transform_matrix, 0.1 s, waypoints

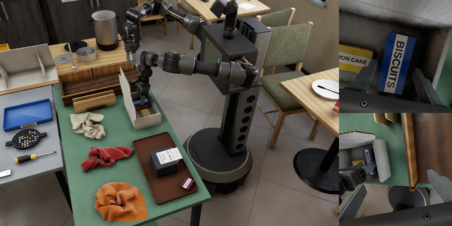R 560 -277 217, 12 41 -90, 13 -91 -40, 110. L 563 -76 69, 21 1 -98, 6 -100 0, 64. Base. Camera 834 1302 1202, -24 -71 -67, -95 32 0
right matrix: 0.984 0.129 0.120 0.560 0.069 -0.909 0.411 -0.277 0.162 -0.397 -0.904 0.217; gripper: 0.110
left matrix: 0.976 0.056 0.211 0.563 0.055 -0.998 0.009 -0.076 0.211 0.003 -0.977 0.069; gripper: 0.064
base: 0.000 0.000 0.000

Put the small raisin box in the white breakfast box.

right matrix: 0.984 0.140 0.109 0.560 0.083 -0.907 0.414 -0.276 0.157 -0.398 -0.904 0.218
left matrix: 0.969 0.150 0.197 0.556 0.148 -0.989 0.025 -0.019 0.199 0.005 -0.980 0.125
